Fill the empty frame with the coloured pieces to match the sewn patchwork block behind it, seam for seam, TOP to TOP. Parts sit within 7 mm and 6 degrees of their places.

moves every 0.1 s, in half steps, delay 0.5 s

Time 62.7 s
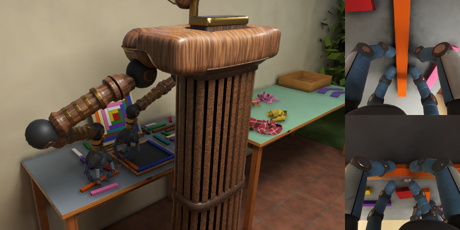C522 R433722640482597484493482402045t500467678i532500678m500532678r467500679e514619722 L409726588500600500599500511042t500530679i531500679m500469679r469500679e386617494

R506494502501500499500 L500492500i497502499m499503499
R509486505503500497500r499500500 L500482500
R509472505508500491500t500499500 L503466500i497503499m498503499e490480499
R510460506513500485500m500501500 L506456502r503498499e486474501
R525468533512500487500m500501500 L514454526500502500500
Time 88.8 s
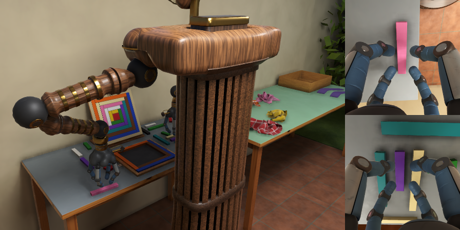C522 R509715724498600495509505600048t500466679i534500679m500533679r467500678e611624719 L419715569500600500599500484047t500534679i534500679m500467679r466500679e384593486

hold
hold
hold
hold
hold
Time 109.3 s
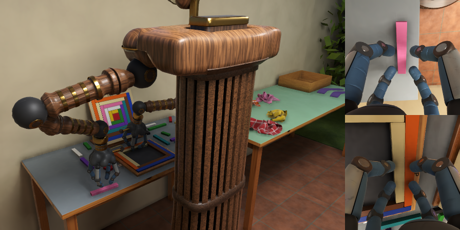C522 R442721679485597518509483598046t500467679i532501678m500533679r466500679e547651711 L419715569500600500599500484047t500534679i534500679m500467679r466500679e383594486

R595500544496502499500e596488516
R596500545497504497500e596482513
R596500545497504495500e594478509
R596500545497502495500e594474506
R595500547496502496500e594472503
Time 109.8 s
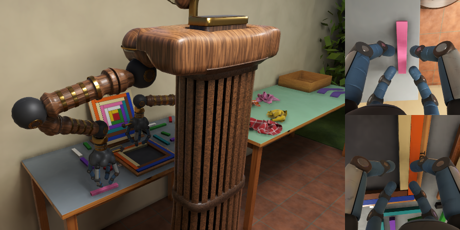C522 R451715681492599510509491599048t500466679i533501679m500533679r466501678e553649714 L418715569500600500599500484047t500534679i534500679m500467679r466500679e384594486

R595498547496504496500e595468499
R596498545496504496500e590466495
R596500545497502495500e589464491
R596500545496502496500e586460488
R595500544496502496500e584458484
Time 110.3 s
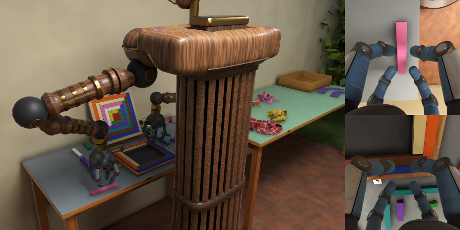C522 R476715693494600507510494599048t500466679i533501679m500533679r466501678e581644717 L419715569500600500599500484047t500534679i534500679m500467679r466500679e384593485

R595498544496504496500e581458481
R593498543e575456479
R589498542498502496500
R570500533
R548500521
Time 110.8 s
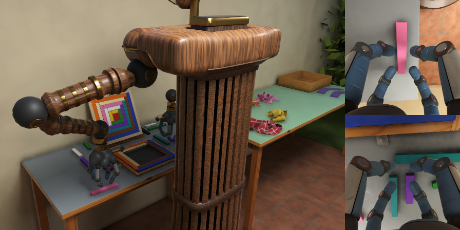C522 R502715706497600503513497599048t500466679i533501679m500534679r466501678e607634715 L419715569500600500599500484047t500534679i534500679m500467679r466500679e384593486

R525500511499500499500
hold
hold
hold
R501522499
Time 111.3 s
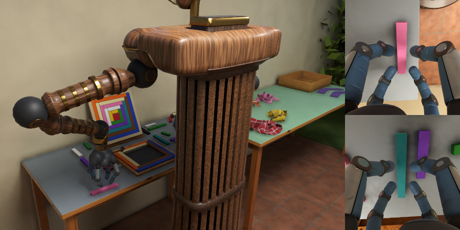C522 R525715717500600501515499599048t500466679i533501679m500534679r466501678e627623708 L419715569500600500599500484047t500534679i534500679m500467679r466500679e383593486

R500544497
R499544499
R501532499
R505522494
R508516488t500503500i498499500m500498500r502499500e502504494
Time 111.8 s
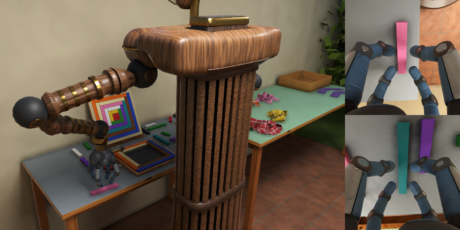C522 R528715719500600500515500599048t500466679i533501679m500534679r466501678e629622707 L419715569500600500599500484047t500534679i534500679m500467679r466500679e383594486

R508510491t500505500i496499500m500495500r504499500e501500499
Rt500505500
Rt500504500i496500500m500495500r504500500
R500502500t500501499i499500499m500498499r501500499
Rt500504498i495500498m500495498r505500498
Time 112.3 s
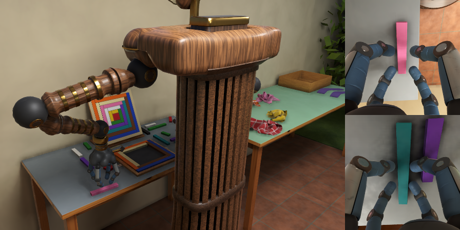C522 R529725718500600500515500599048t500466679i533501679m500534679r466501678e628627705 L419715569500600500599500484047t500534679i534500679m500467679r466500679e383594486

hold
R500498500
R501490499r503501499
R501480499
R501466499
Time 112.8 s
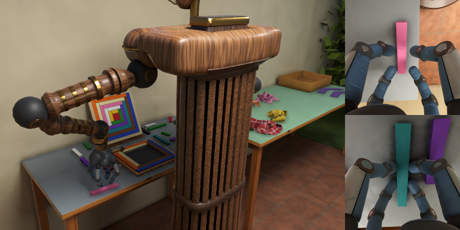C522 R529726717500600500515500599038t500471679i530500679m500529679r470500678e628626705 L419715569500600500599500484047t500534679i534500679m500467679r466500679e383594486

R498456496500498500500i496498498m498497498
R483458483500486500500
R464464468500472500500
R454478459500464500500e456486544
R451490456500462500500i497497499m499497499r503502499
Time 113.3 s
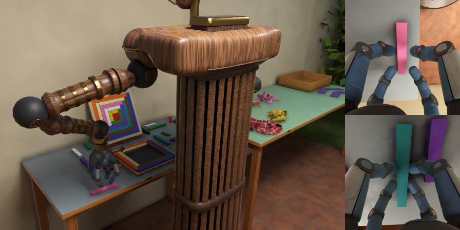C522 R529724717500600500515500599035t500473678i528501678m501527678r472499678e629626705 L419715569500600500599500484047t500534679i534500679m500467679r466500679e383594486

R454496456500462500500
R455500457500462500500
R458500460500462500500
R459502461499462501500
R459502461499462501500e441496533
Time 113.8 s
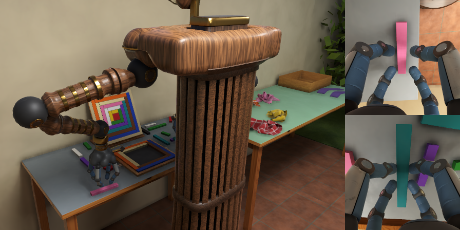C522 R521715710500600500494500600035t500473678i528501678m501527677r472499678e624622712 L419715569500600500599500484047t500534679i534500679m500467679r466500679e383593486

R459502461500462500500
R461500463500464500500
R462500464500464500500i496496499m497498499r502502499
R462500464499462501500
R460502464499462501500
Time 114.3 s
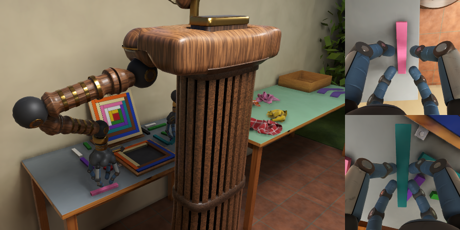C522 R509715699500600500459500591035t500472678i528500678m501527678r472499678e610622721 L419715569500600500599500484047t500534679i534500679m500467679r466500679e383593486

R460502464500462500500
R461502463500462500500e426494520
R459500461500462500500e426492517
R459500461500464503500e427496510
R458500460500464503500
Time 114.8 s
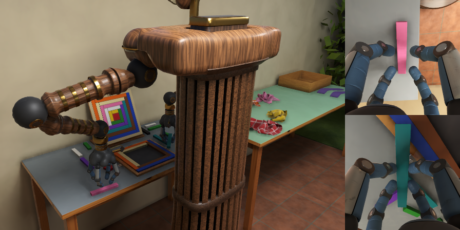C522 R498716689500600500429500571035t500472678i528500678m501527678r472499678e593622728 L419715569500600500599500484047t500534679i534500679m500467679r466500679e383594486

R456502459500462500500
R451502456500462500500
R449502455499464501500
R456502459499468501500
R465500467500476500500
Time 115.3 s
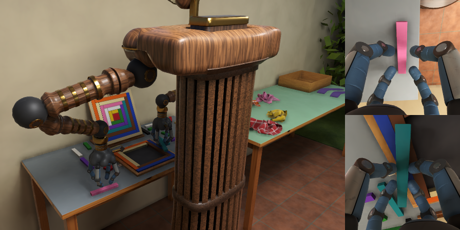C522 R486717679500600501409500541035t500472678i528500678m501527678r472499678e573620733 L419715569500600500599500484047t500534679i534500679m500467679r466500679e383593486

R482498481500488500500
Re486494501
R504500501500500503500
hold
R503498500
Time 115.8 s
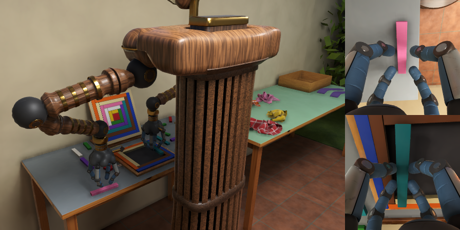C522 R473718668500600500400500509035t500472678i528500678m501527678r472499678e552621733 L418715569500600500599500484047t500534679i534500679m500467679r466500679e383594486

R501498499499500499500
R499504501493500493500
R499512504488500489500
R499518504490500491500
R501522501491500495500
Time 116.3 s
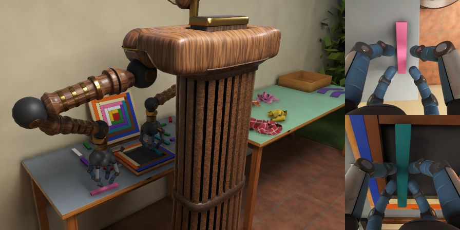C522 R471718666499600501400499506035t500472678i528500678m501527678r472499678e547620733 L419715569500600500599500484047t500534679i534500679m500467679r466500679e384594486

R500516503
R498508506500500500500t500502499i497498498
R499506504503500503500t500501500i499499500m499500500r501501500
R501508501507500507500t500499500i501500500m500501500r499500500
R503510500510500509500t500499500i501500500m500502500r498500500
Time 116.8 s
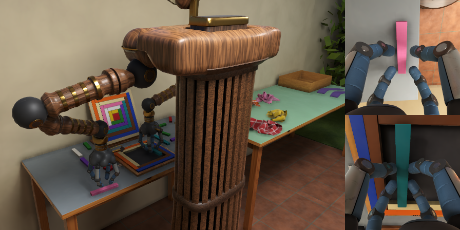C522 R471721667506600493400507506035t500472678i528500678m501527678r472499678e546621732 L419715569500600500599500484047t500534679i534500679m500467679r466500679e384594485

R504510498510500509500t500498500i502500500m500502500r497500500
R505506497507500507500t500498500i502500500m500503500
R504498496504500501500
R501490496509500490500t500498500m500501500
R500484497517500481500i502500500m500501500r500501500e419486489
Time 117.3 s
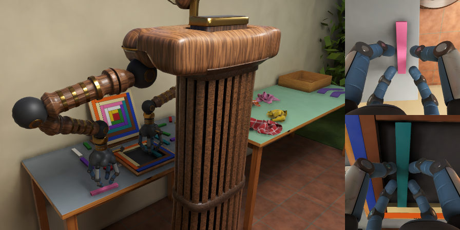C522 R470724668504600496400504506037t500471679i529500679m501528678r471499678e547623731 L419715569500600500599500484047t500534679i534500679m500467679r466500679e384594485

R503486500521500476500t500498500m499501501r499501501
R509490505521500476500m499502501r498501501
R522494517513500485500
R534496528
R534498525
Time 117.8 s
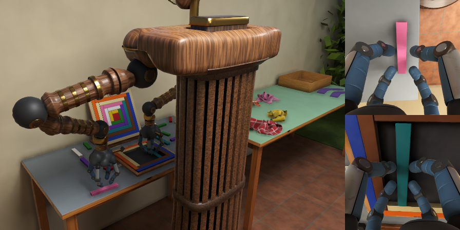C522 R471724667505600504400505506043t500469678i531500679m501531678r469499678e544624730 L419715569500600500599500484047t500534679i534500679m500467679r466500679e384594486

R522500517
R509500508
R503500503501500499500
Ri498498500
Ri498498500m498499500
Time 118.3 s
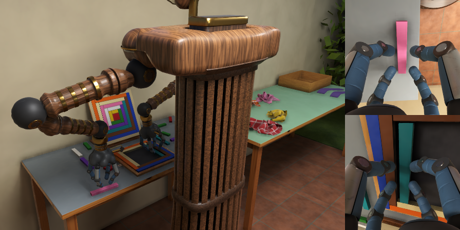C522 R476722672519597516402518508046t500467679i533500679m500533679r467500679e532621729 L418715569500600500599500484047t500534679i534500679m500467679r466500679e383594486

Ri498498500
R500494497499500501500
R497488495496500504500i498497499m497499499
R497472495492500512500
R499460501488500516500i500500499m500501500r499500500e549476523
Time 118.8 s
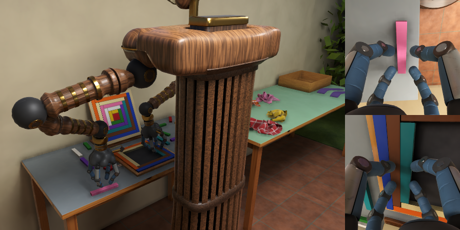C522 R477722673519597516402518508047t500467679i534501679m501533679r467500679e535620730 L418715569500600500599500484047t500534679i534500679m500467679r466500679e384594485

R509472532488500513500t500499500i501501500
R517490566493502507500
R521498585495502506500
R521500594493502507500
R523500595493504507500e580466515
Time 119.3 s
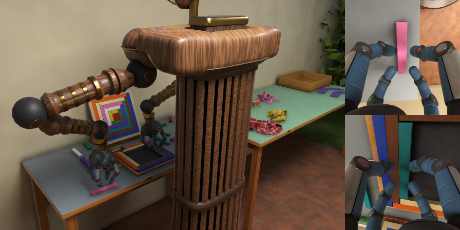C522 R476717672513598512401512507046t500467679i532499678m499532678r467500679e538619731 L419715569500600500599500484047t500534679i534500679m500467679r466500679e384594486

R524498594495504506500e573466511
R522498592495504506500e567472506
R519498587496504507500e560476502
R515498567498502506500
R513498546
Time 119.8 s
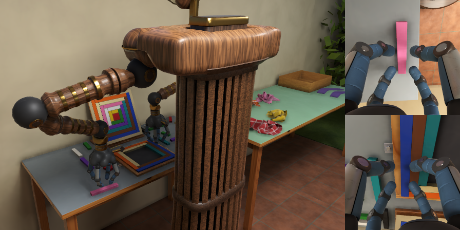C522 R480715691505600504400505508048t500466679i533500678m499534679r466500679e559611737 L419715569500600500599500484047t500534679i534500679m500467679r466500679e384593486

R508500521
hold
R501500499
hold
R501502499
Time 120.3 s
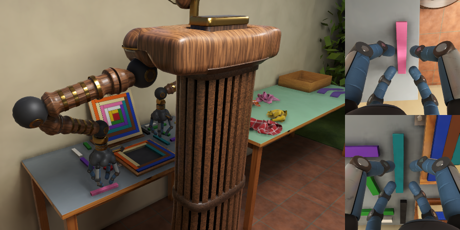C522 R484715713500600500401500510048t500466679i533500678m499534679r466500679e575604739 L419715569500600500599500484047t500534679i534500679m500467679r466500679e384593485

R501522499
R501544499
R501550499
R501542499t500502500i498500500m501498500r503500500
R503526500t500504500i496500500m501495500r505500500
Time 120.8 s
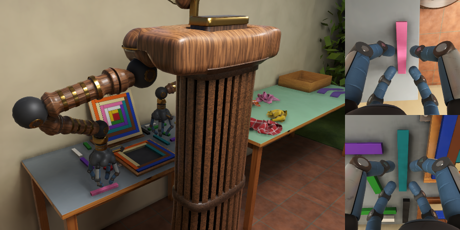C522 R485715715500600500401500511048t500466679i533500678m499534679r466500679e577603739 L419715569500600500599500484047t500534679i534500679m500467679r466500679e384593486

R503510500t500504500
Rt500504500i496500500m500495500r504500500
Rt500501499i498500499m500498499r503500499
Rt500503499i495500498m500495498r505500498
hold
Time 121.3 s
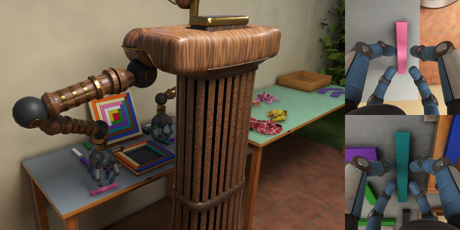C522 R484726715500600500401500511046t500467679i532500679m500533679r468500679e575610737 L419715569500600500599500484047t500534679i534500679m500467679r466500679e384593486

Rt500503499i495500498r505500498
R501492499t500503499
R501480499i496499499m498497499e498484506
R503466500i497498499r504502499
R501456496499502501500
R496456478499514501500
R492464458500526500500m498496498
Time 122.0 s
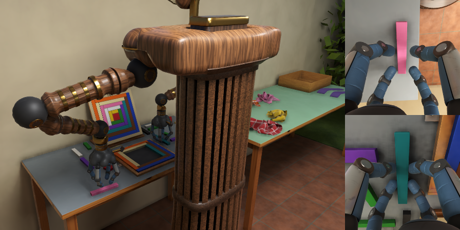C522 R485727715500600500401500511037t500471678i528500678m501527678r473499678e575610737 L419715569500600500599500484047t500534679i534500679m500467679r466500679e384593486

R488478444500534500500
R487490440500536500500e475532492
R485498441500534500500
R487500443499534499500i497497499r504503498
R490500445499534499500
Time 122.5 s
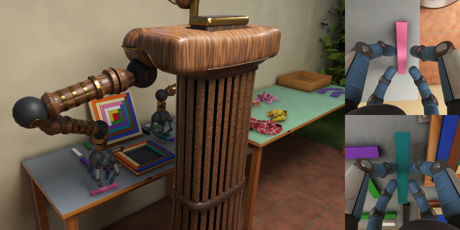C522 R484718713499600500401499515036t500472678i527501678m501528678r473499678e577606738 L419715569500600500599500484047t500534679i534500679m500467679r466500679e384593485

R490502448500534500500
R489502450500536500500
R489500450500536500500
R489502450500534500500e480540480
R490502451501534501500e479540479
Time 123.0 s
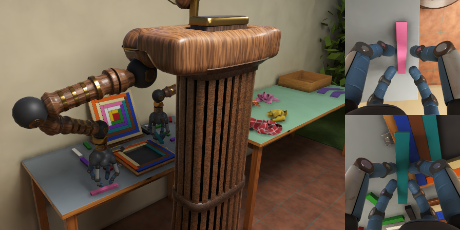C522 R480715697500600500411500546036t500472678i527500678m501527678r473499678e573615735 L419715569500600500599500484047t500534679i534500679m500467679r466500679e384593486

R490502451501534501500e479544476
R491502450500534500500e480546471
R490500451500534500500e480546469
R489500450500534500500i496497499m497497499e480546469
R490502448500536500500e478546467
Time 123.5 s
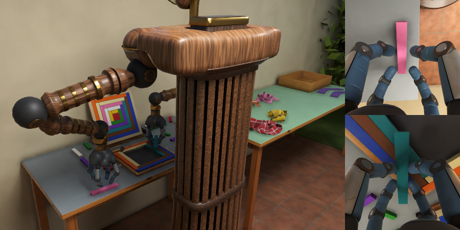C522 R476716684501600500431501573036t500472678i528500678m501527678r473499678e568627730 L419715569500600500599500484047t500534679i534500679m500467679r466500679e384593486

R490502448500536500500
R488502447501534501500
R488502444501534501500
R487502440500534500500
R488502438500534500500i496497498m496496499r503504499
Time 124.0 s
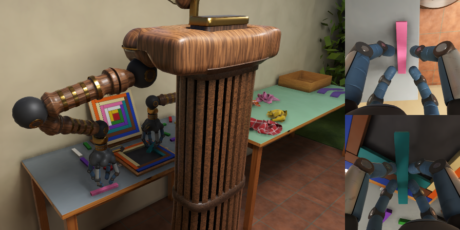C522 R473716670501600500459500591036t500472678i528500678m501527678r473499678e562640722 L419715569500600500599500484047t500534679i534500679m500467679r466500679e384593486

R490502445501528501500
R490502457501520501500e478526467
R496500475500512500500e485512484
hold
hold
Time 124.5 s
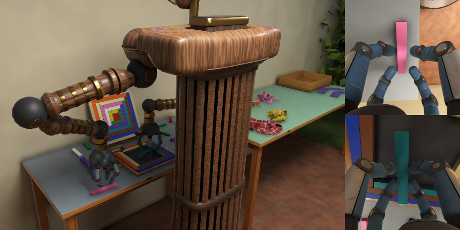C522 R469717655501600500491500600036t500472678i527500678m501528678r473499678e556653710 L419715569500600500599500484047t500534679i534500679m500467679r466500679e383593486

hold
R504504501494500510500
R504510501488502516500
R504516504490502515500
R504520501494500510500
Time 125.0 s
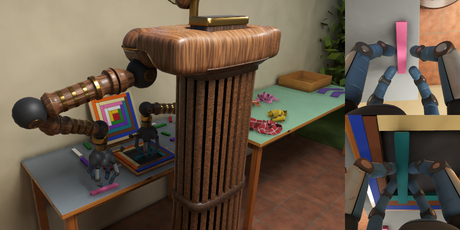C522 R467717646501600500508499600036t500472678i527500678m501527679r473500679e552659703 L419715569500600500599500484047t500534679i534500679m500467679r466500679e383594486

R506516502
R509508505t500502499i498497499m497497499r503503499
R506506505504500496500t500501500i499499500m499499500r501501500
R501508501508500491500t500499500i501500500m500501500r499500500
R500512500509500490500t500499500i501500500m500502500
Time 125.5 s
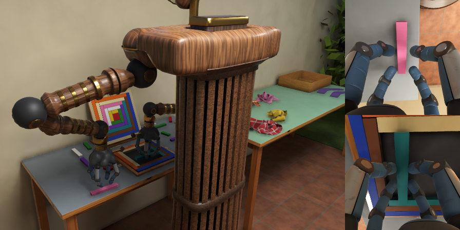C522 R467720646493600495509506599036t500472678i527500678m501527679r473500679e560659704 L419715569500600500599500484047t500534679i534500679m500467679r466500679e383594486

R500512497509500490500t500498500i502500500m499502500r498501500
R501504496507500493500t500497500i502500500m500503500r497501500
R501498499501500496500i502500500
R501492501490500491500t500499500m500502500
R500486503481500483500i502500500m499502500r497500500e483502498
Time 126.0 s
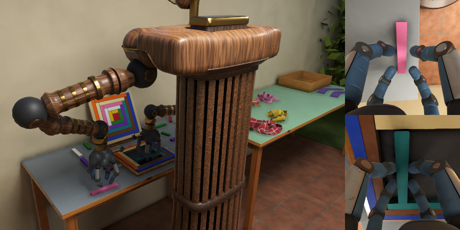C522 R468723647494600496508504600038t500471679i528500679m501528679r472499679e560660703 L419715569500600500599500484047t500534679i534500679m500467679r466500679e383594486

R500486500476500479500m499502500e480500498
R507490493475500480500t500499500i502500500e479490508
R519494479484500488500e486482519
R529498470e499490513
R528498471e507500501
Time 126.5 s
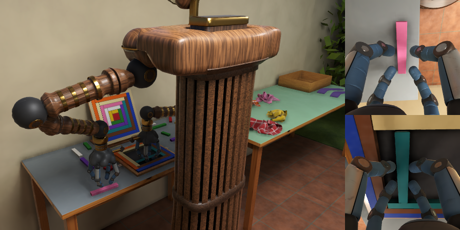C522 R467724646503600497509502600044t500468679i531500679m501531679r469500679e555661701 L419715569500600500599500484047t500534679i534500679m500467679r466500679e383594486

R520498480
R511500491499500499500
hold
Ri499499500
hold
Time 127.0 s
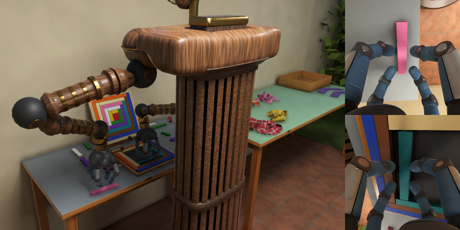C522 R471722642516597482510517598047t500467679i533500679m500533679r467500679e552659704 L418715569500600500599500484047t500534679i534500679m500467679r466500679e383594486

Ri499498500m498498500
R499494501501500501500
R496486504504500504500m497499499
R498472506510500509500i500499500
R506462508515500513500m500501500
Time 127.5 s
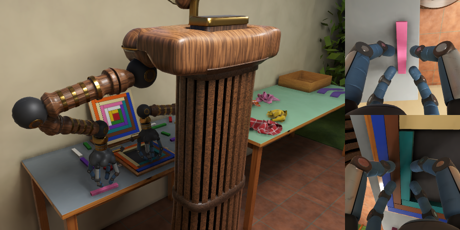C522 R473722640516597481510517598048t500467679i534501679m501534679r467500679e553659703 L418715569500600500599500484047t500534679i534500679m500467679r466500679e383594486

R535472523512500511500i501501500
R568490544506500505500e572470537
R588498554503500503500m501500500e596460543
R595500558503500503500e604454539
R597500559e610448533
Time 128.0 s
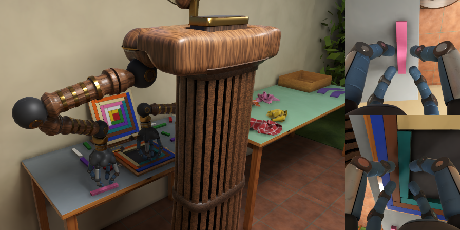C522 R472719641513598485509514599047t500467679i533499679m499533678r467500679e552659704 L419715569500600500599500484047t500534679i534500679m500467679r466500679e384594486

R595500558503500500500e609442528
R595500558504500501500e610436520
R595500558504500501500e613432515
R595498558503500503500e612426506
R594498560503500503500e612422498
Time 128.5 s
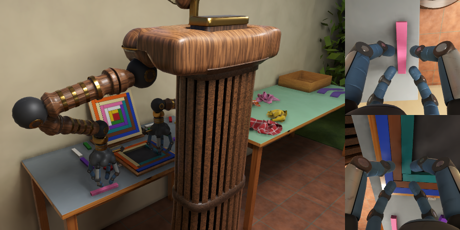C522 R489715652506600492509507599047t500467679i534500679m500534679r467500679e573650713 L419715569500600500599500484047t500534679i534500679m500467679r466500679e384594486

R595500558e608418489
R595500558504502501500e604416480
R594500560e600412474
R595500558503500503500e593408468
R594500557
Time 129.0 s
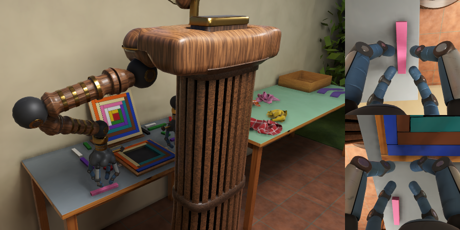C522 R514715668503600496508504600047t500467679i534500679m500534679r467500679e604632718 L419715569500600500599500484047t500534679i534500679m500467679r466500679e384593486

R588498554503500503500
R571498544
R551498530
R526500515
hold
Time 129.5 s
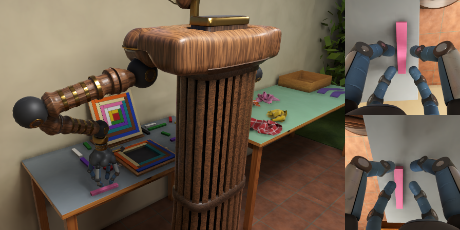C522 R540715685501600498509502600047t500467679i534500679m500534679r467500679e633608711 L419715569500600500599500484047t500534679i534500679m500467679r466500679e383593486

hold
hold
hold
hold
R500498497
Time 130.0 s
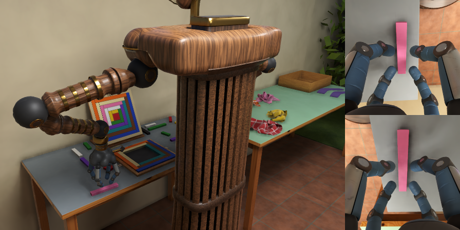C522 R557715695500600499509501600047t500467679i534500679m500534679r467500679e646593703 L419715569500600500599500484047t500534679i534500679m500467679r466500679e383593486

hold
hold
R501500499
hold
hold
R500522497e495516503
